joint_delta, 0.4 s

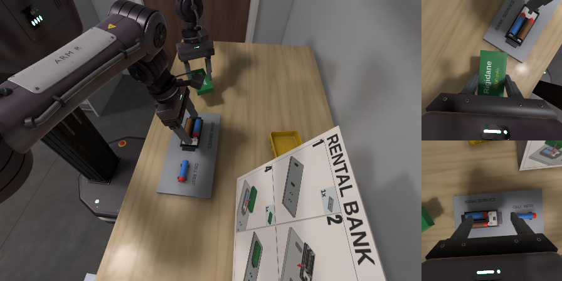R joints 83 39 -89 114 -83 -27 -17, 475 -117 97, 34 0 -94, 0 -100 0, 85. L joints 74 48 -82 110 -69 -10 -96, 468 101 83, 15 -31 -94, -90 -44 0, 56. Torso joints 708. Base. Camera 575 -464 545, -7 56 -82, 99 12 -1

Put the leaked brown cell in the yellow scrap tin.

R568402399507534519615500 L487540498510512491504490 T501 B500500500
